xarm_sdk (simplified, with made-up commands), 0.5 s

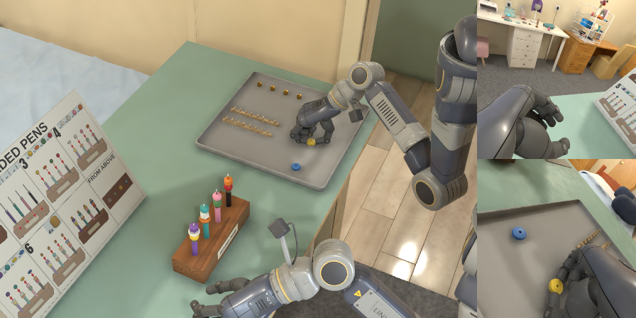R 354 -399 1, 0 0 -100, 100 8 0, 9, tips 17 30 107, 18 63 107, 6 43 74, -10 40 66, -22 39 59. L 526 191 160, 73 -37 -57, -45 -89 0, 25, tips 15 -27 124, 21 -66 125, 4 -67 125, -12 -67 122, -27 -69 109. Base. Camera 393 808 1111, 9 -71 -70, -99 -12 0
right.set_servo_cartesian([354.4, -399.0, 0.6, 179.8, 0.0, 94.4])
right.set_gripper_position(76)
right.move_thumb(17.2, 29.5, 106.6)
right.move_index(17.8, 62.7, 107.5)
right.move_middle(6.3, 43.5, 74.1)
right.move_ring(-9.9, 40.1, 66.0)
right.move_little(-21.6, 39.0, 59.5)
left.set_servo_cartesian([526.1, 191.1, 159.6, 179.8, -55.2, -26.8])
left.set_gripper_position(218)
left.move_thumb(15.1, -27.0, 124.3)
left.move_index(20.9, -66.4, 125.3)
left.move_middle(4.1, -66.8, 125.2)
left.move_ring(-12.4, -67.0, 121.7)
left.move_little(-27.4, -69.1, 109.2)
base.move(0.0, 0.0, 0.0)

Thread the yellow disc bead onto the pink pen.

right.set_servo_cartesian([357.1, -395.4, 23.2, 180.0, 0.0, 94.5])
right.set_gripper_position(0)
right.move_thumb(17.4, 33.2, 105.1)
right.move_index(17.9, 58.8, 106.3)
right.move_middle(6.3, 43.5, 68.7)
right.move_ring(-9.8, 40.0, 60.3)
right.move_little(-21.0, 39.0, 54.6)
left.set_servo_cartesian([526.2, 190.7, 160.0, 179.9, -55.1, -26.9])
left.set_gripper_position(221)
left.move_thumb(15.1, -26.8, 124.3)
left.move_index(20.9, -67.0, 125.5)
left.move_middle(4.1, -66.7, 124.8)
left.move_ring(-12.4, -67.1, 121.7)
left.move_little(-27.3, -69.1, 109.2)
base.move(-0.2, -0.1, 0.0)
